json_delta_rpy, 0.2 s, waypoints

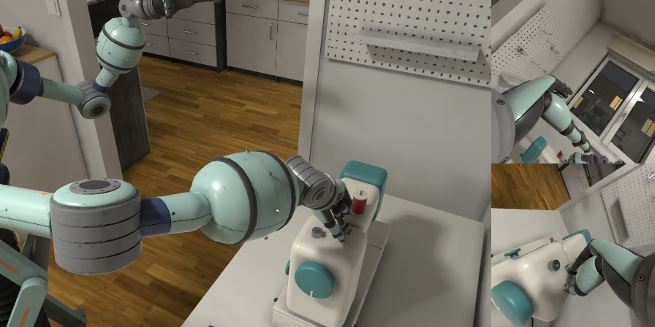R 741 -289 302, 40 -22 -89, 46 89 -1, 16, tips 15 25 125, 15 68 125, 7 44 74, -10 40 66. L 555 175 632, 15 -99 -2, -92 -13 -38, 96, tips 15 12 123, 21 -106 124, 4 -106 125, -13 -107 122. Camera 390 -830 881, 23 79 -57, 96 -28 0

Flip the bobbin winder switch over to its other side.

{"right": {"position": {"x": 0.5, "y": -1.5, "z": -1.1}, "rotation": {"roll": 0.0, "pitch": 0.0, "yaw": -0.1}, "grip": 0.16, "thumb": {"thumb_x": 0.1, "thumb_y": 0.1, "thumb_z": 0.0}, "index": {"index_x": -0.5, "index_y": 0.0, "index_z": -0.2}, "middle": {"middle_x": -0.1, "middle_y": 0.4, "middle_z": -0.1}, "ring": {"ring_x": 0.0, "ring_y": 0.0, "ring_z": 0.1}}, "left": {"position": {"x": 0.1, "y": -0.1, "z": -0.1}}}
